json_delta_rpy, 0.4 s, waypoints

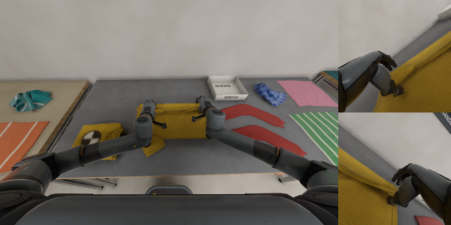R 592 -189 837, 44 0 -90, 90 1 44, 45, tips 17 16 124, 26 78 125, 6 78 125, -15 78 121. L 551 94 842, 45 1 -89, -89 -2 -45, 62, tips 17 -8 123, 27 -86 124, 6 -86 125, -16 -86 121. Base. Head 0 52. Camera 125 0 1377, 62 0 -79, 0 -100 0

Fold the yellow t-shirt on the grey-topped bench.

{"right": {"position": {"x": 7.4, "y": -0.2, "z": 3.6}, "rotation": {"roll": -0.2, "pitch": 14.6, "yaw": 0.0}, "thumb": {"thumb_x": -0.1, "thumb_y": 0.1, "thumb_z": 0.0}, "index": {"index_x": -0.1, "index_y": 0.0, "index_z": 0.0}, "middle": {"middle_x": 0.0, "middle_y": 0.6, "middle_z": -0.2}, "ring": {"ring_x": -0.2, "ring_y": -0.1, "ring_z": -0.2}}, "left": {"position": {"x": 12.3, "y": -4.6, "z": 5.0}, "rotation": {"roll": -0.1, "pitch": 14.2, "yaw": -0.4}, "grip": 0.93, "thumb": {"thumb_x": 0.0, "thumb_y": 14.6, "thumb_z": 0.0}, "index": {"index_x": 1.5, "index_y": -13.1, "index_z": 0.2}, "middle": {"middle_x": 0.0, "middle_y": -14.1, "middle_z": 0.0}, "ring": {"ring_x": -1.0, "ring_y": -13.5, "ring_z": 0.0}}, "head": {"pan": 0.1, "tilt": 0.0}}
